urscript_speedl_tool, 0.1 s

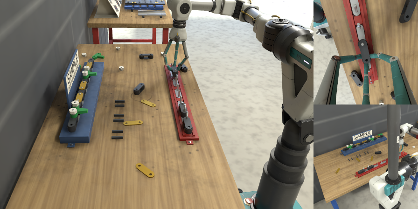R 102 612 1308, -5 100 -5, -79 -1 61, 22, tips 0 -15 198, 15 11 199, -15 11 199. Base. Camera 666, 1 53 85, 100 -3 0

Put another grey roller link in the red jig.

speedl(in_tool([-0.001, -0.001, 0.025, 0.00, 0.00, 0.00]), a=5)
rq_move(245)
set_thumb([0.000, 0.000, 0.000])
set_index([0.000, 0.000, 0.000])
set_middle([0.000, 0.000, 0.000])
set_base([0.000, 0.000, 0.00])
